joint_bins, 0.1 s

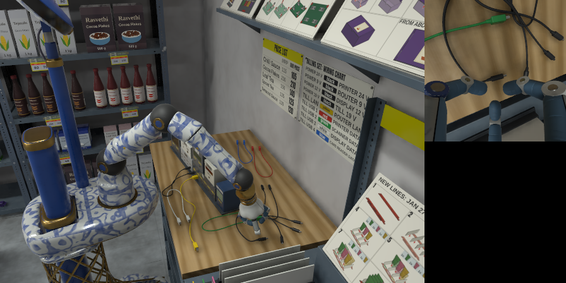R joints 47 43 3 88 19 39 -6, 505 -362 921, 30 4 -95, 57 -80 15, 26, tips 0 -21 133, 18 10 132, -18 10 133. Torso joints 568. Base. Camera -40 -1182 1790, 36 81 -46, 91 -42 -2

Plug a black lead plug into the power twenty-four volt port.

128 129 125 130 132 121 136 47 128 128 128 128 128 128 128 128 128 128 128 128 128
